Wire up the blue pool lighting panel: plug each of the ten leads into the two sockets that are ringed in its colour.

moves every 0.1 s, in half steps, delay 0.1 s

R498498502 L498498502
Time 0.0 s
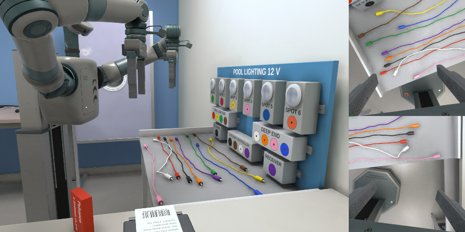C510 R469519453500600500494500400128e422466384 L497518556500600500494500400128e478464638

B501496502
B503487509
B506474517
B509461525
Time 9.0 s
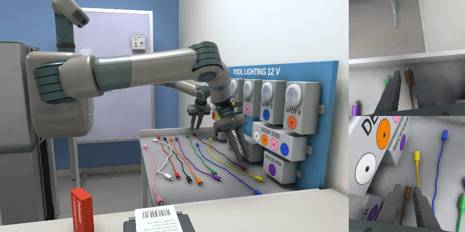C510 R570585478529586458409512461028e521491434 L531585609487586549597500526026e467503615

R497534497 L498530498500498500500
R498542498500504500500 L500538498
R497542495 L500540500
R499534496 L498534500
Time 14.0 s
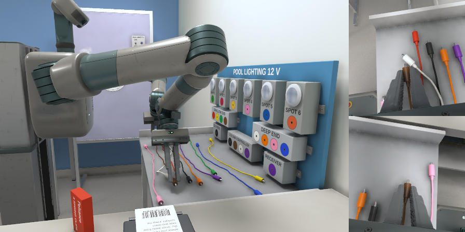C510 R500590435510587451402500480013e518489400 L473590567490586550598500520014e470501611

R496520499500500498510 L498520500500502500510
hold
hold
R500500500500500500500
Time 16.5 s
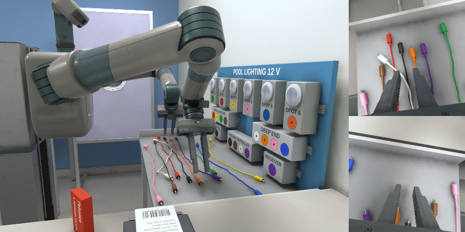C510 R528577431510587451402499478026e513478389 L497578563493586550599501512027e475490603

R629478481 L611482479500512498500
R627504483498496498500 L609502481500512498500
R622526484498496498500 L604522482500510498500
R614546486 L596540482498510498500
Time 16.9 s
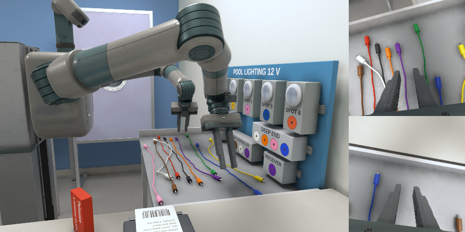C510 R548575428511587451403499477026e514480390 L515576559496586550600501506027e480491596

R601556487500496498500 L585548484498510498500
R578550488e519566516 L566544488500508498500
R555538494 L547534492500508498500
R529522496 L526518495
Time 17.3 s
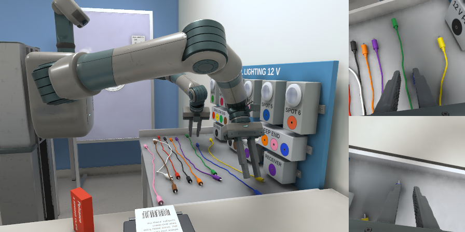C510 R564583426511587452403499476026e516488393 L528583557499586550600501502027e485496589

R513512499 L511508498
hold
hold
hold
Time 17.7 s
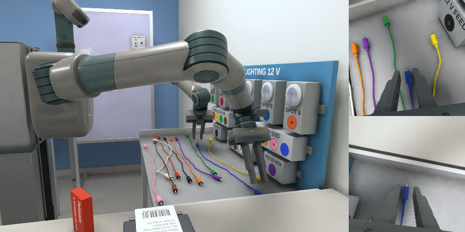C510 R567585426512587452403500475026e517490393 L531585557500586550600500500027e485497588

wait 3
R498496502
hold
hold
R498506502500498500500 L498508500500498500500
R498518502 L498518500
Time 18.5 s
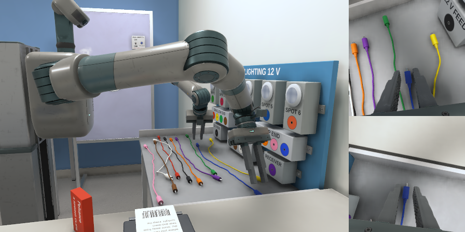C510 R567585426512587452403500475026e517490393 L531585557500586550600500500027e485497588

R498532502 L498532500500496500500
R498540500500498500500 L498540500500496500500
R498540500 L498542500
R498534500 L498536500
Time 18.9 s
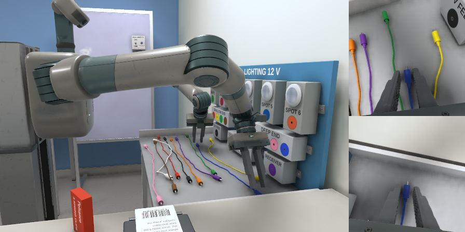C510 R567591426513587452404500474026e517494394 L531591556499586550600500502027e486501587

R498524500 L498526500
R498516502 L496518499
R498510502
L498504502
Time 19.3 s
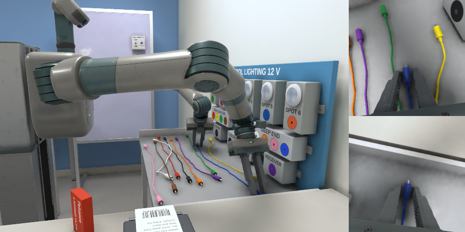C510 R567595426513587452404500474026e518496394 L531595556499586550600500502027e486503587

hold
R498500500500500500474 L498500502500500500473
hold
hold
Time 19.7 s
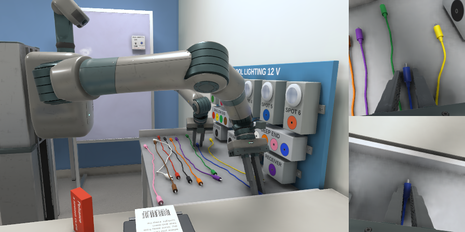C510 R567595426513587452404500474014e518496394 L531595556499586550600500502014e486503587

hold
R496498499 L498498502
R496488501 L498490500
R496476501 L498476500
R497456503 L498456498
R497442505 L497442495e498460498
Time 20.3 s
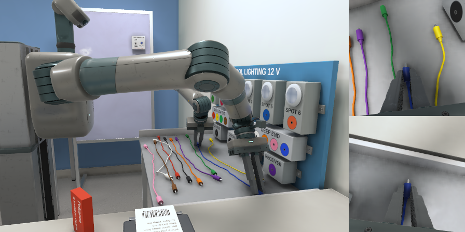C510 R567592426513587452404500473014e518495394 L531592556499586550600500502014e486502587

R497440505 L497442495e498464498
R497448505 L498450498e498470498
R497468503 L497468497
R498482502
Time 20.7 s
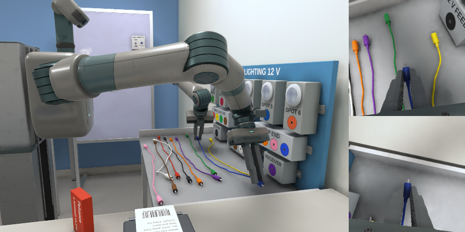C510 R567584427513587452404500473014e517490393 L531584555499586550600500502014e486496587

hold
hold
hold
hold
